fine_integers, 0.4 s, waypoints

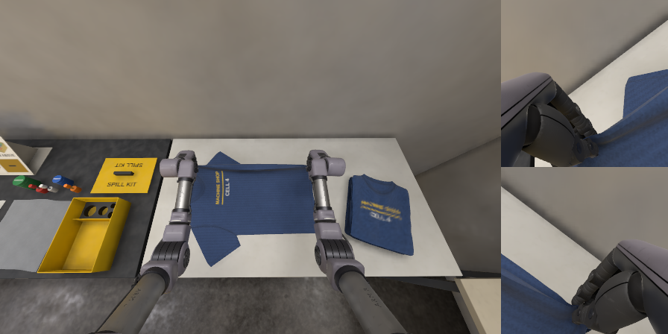R 634 -308 112, 5 0 -100, 100 0 5, 0, tips 13 37 125, 21 52 126, 5 52 126, -11 48 122, -28 48 110. L 630 294 112, 6 0 -100, -100 -1 -6, 0, tips 14 -36 125, 21 -50 126, 5 -51 126, -11 -48 122, -28 -49 110. Base. Head 0 63. Camera 223 0 885, 45 0 -89, 0 -100 0
63441,-30821,11212,21946,22005,558,0,1288,3683,12515,2077,5153,12594,500,5170,12604,-1079,4754,12186,-2828,4814,10964,63036,29381,11249,-21998,21870,-629,0,1429,-3583,12507,2068,-5040,12561,500,-5081,12603,-1081,-4776,12211,-2842,-4880,10959,0,0,0,15,11008

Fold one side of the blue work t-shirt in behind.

63697,-30901,12595,21739,21980,807,0,2129,8251,9877,1876,2538,11194,500,3740,11794,-1123,4647,12118,-2851,4847,10961,63347,29367,12591,-21910,21783,-812,0,2140,-8083,9933,1869,-2452,11150,500,-3777,11892,-1032,-4748,12198,-2885,-4959,10956,-7,26,0,5,11007
